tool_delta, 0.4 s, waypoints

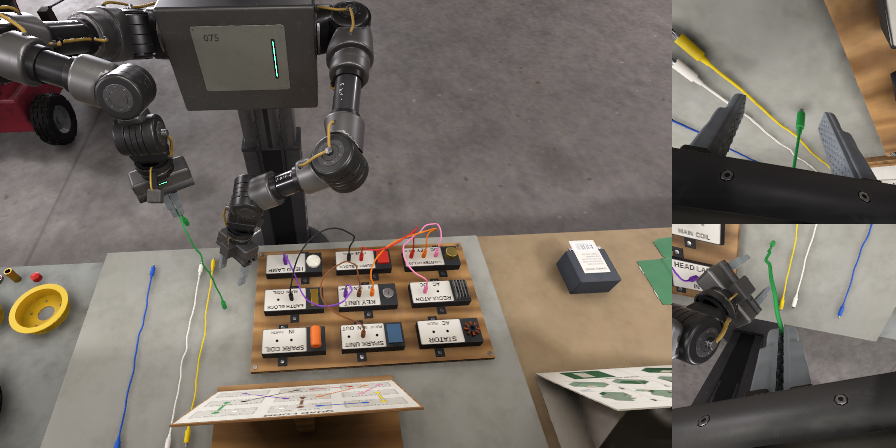R -350 683 573, 0 100 0, -88 0 -48, 3. L -284 959 580, -28 91 -32, 75 0 -67, 70. Base. Camera 1032, 0 79 62, 100 0 0

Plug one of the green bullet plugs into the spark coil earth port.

R500500500500500500498 L500500500 B500500500
